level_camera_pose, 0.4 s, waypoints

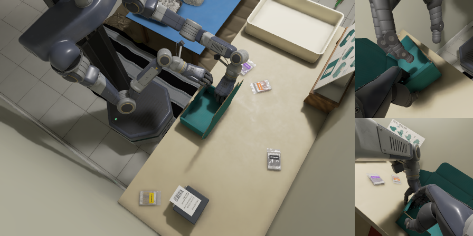R 56 1082 619, 37 93 -1, 85 -35 -39, 50, tips 15 14 124, 21 79 125, 4 79 126, -13 80 122, -27 82 109. L 140 1173 572, 4 100 -3, 61 0 79, 5, tips 15 -39 123, 21 -59 125, 4 -59 123, -12 -59 121, -27 -59 109. Base. Camera 1194, -7 93 36, 100 7 0
R514770405537593499585465461050t500500500i500500500m500500500r500500500l500500500 L535793393504600497561500579005t500500500i500500500m500500500r500500500l500500500 B500500500

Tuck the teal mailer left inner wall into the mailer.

R516776406537593498584465459050m500501500 L535794393504600497561500579000t500491497i500505498m500505498r501501500
